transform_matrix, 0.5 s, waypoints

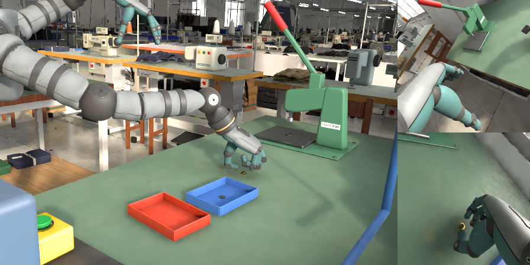R 652 -277 6, 3 10 -99, 94 -34 0, 15, tips 17 26 106, 17 69 108, 6 44 74, -10 40 66, -21 39 59. L 446 69 316, 0 0 -100, -100 0 0, 96, tips 15 12 123, 21 -106 124, 4 -106 125, -13 -107 122, -28 -104 102. Camera 202 -1131 380, 34 90 -27, 94 -34 4
right matrix: 0.341 0.940 0.034 0.652 0.934 -0.343 0.104 -0.277 0.110 -0.004 -0.994 0.006; gripper: 0.015; thumb: 0.017 0.026 0.106; index: 0.017 0.069 0.108; middle: 0.006 0.044 0.074; ring: -0.010 0.040 0.066; little: -0.021 0.039 0.059
left matrix: 0.000 -1.000 -0.002 0.446 -1.000 0.000 0.002 0.069 -0.002 0.002 -1.000 0.316; gripper: 0.096; thumb: 0.015 0.012 0.123; index: 0.021 -0.106 0.124; middle: 0.004 -0.106 0.125; ring: -0.013 -0.107 0.122; little: -0.028 -0.104 0.102

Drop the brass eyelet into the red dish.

right matrix: 0.341 0.939 0.035 0.654 0.934 -0.343 0.103 -0.278 0.109 -0.002 -0.994 -0.009; ring: -0.010 0.040 0.065; little: -0.022 0.039 0.059
left matrix: 0.000 -1.000 -0.001 0.445 -1.000 0.000 0.002 0.069 -0.002 0.001 -1.000 0.316
